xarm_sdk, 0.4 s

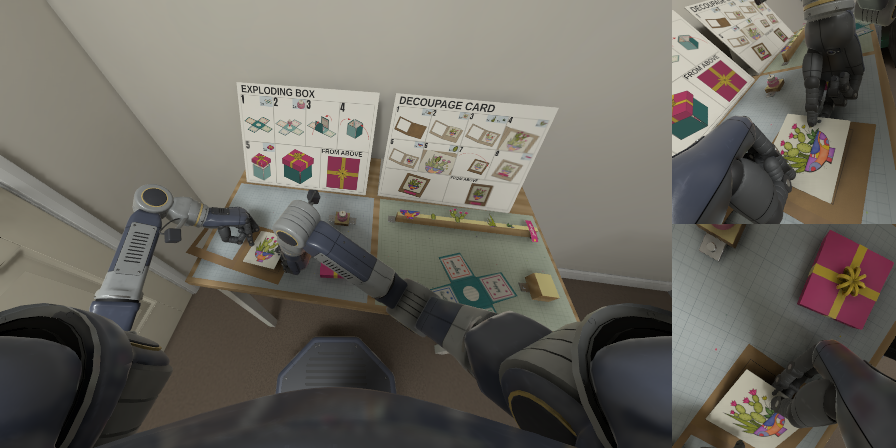R 384 151 26, 28 74 -62, -17 -60 -79, 0, tips 15 40 125, 24 53 126, 6 52 126, -10 41 61, -21 40 55. L 415 241 25, -19 -27 -94, -45 88 -16, 0, tips 21 -44 80, 18 -45 124, 6 -44 74, -10 -40 66, -22 -38 60. Base. Head 0 56. Camera 104 2 580, 56 0 -83, 0 -100 0
right.set_servo_cartesian([383.8, 151.5, 26.1, -128.1, -2.5, -18.8])
right.set_gripper_position(0)
right.move_thumb(15.3, 40.0, 124.8)
right.move_index(23.7, 53.1, 126.0)
right.move_middle(6.3, 52.4, 125.6)
right.move_ring(-9.6, 40.7, 60.7)
right.move_little(-21.4, 40.1, 54.7)
left.set_servo_cartesian([414.8, 240.8, 24.8, -170.4, -16.8, -155.6])
left.set_gripper_position(0)
left.move_thumb(21.1, -43.8, 80.3)
left.move_index(17.7, -45.0, 123.5)
left.move_middle(6.1, -43.6, 74.1)
left.move_ring(-9.8, -40.3, 66.2)
left.move_little(-22.3, -38.3, 60.3)
base.move(0.0, 0.0, 0.0)
head.move(0.0, 56.0)

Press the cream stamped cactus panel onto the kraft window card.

right.set_servo_cartesian([383.1, 150.8, 22.4, -135.2, -2.9, -18.4])
right.move_thumb(15.1, 45.9, 123.0)
right.move_index(23.5, 50.8, 125.3)
right.move_middle(6.0, 49.6, 124.3)
right.move_ring(-9.7, 41.0, 61.0)
right.move_little(-21.1, 40.0, 55.0)
left.set_servo_cartesian([414.9, 240.8, 17.6, -170.4, -16.8, -155.5])
left.move_thumb(20.8, -43.8, 80.5)
left.move_index(17.0, -46.6, 123.8)
left.move_middle(6.1, -43.7, 74.0)
left.move_ring(-9.8, -39.8, 66.2)
left.move_little(-22.2, -38.3, 60.2)
